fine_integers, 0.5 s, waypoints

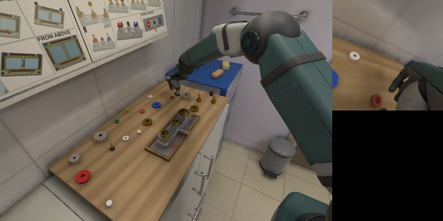R 634 -426 93, 0 0 -100, 79 -61 -1, 21, tips 16 22 106, 17 72 107, 6 43 75. Base. Camera 268 228 553, 43 -67 -61, -85 -52 -2
63447,-42612,9347,-28156,-13834,46,2087,1642,2183,10637,1669,7204,10708,619,4338,7454,0,0,0

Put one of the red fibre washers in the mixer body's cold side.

64478,-43086,7924,-28205,-13888,-33,2100,1637,2109,10633,1643,7214,10710,617,4387,7447,9,0,-2
